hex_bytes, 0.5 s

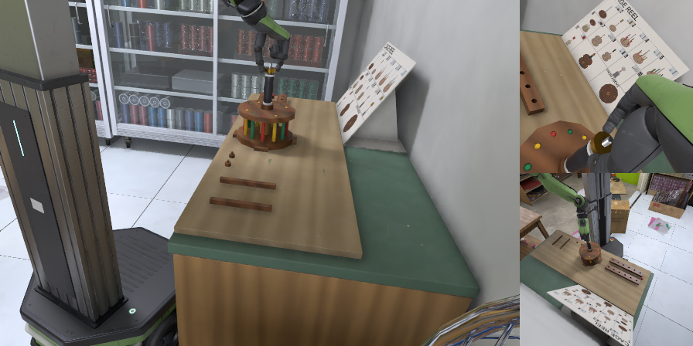R 44 204 987, 4 100 1, 89 -3 46, 18, tips 17 23 124, 15 68 125, 6 45 70, -10 42 62. Base. Camera 1169, 3 48 88, 100 -7 0

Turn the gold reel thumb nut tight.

800800800800800800F0871E8998008D17777FC800800800800800800800800800
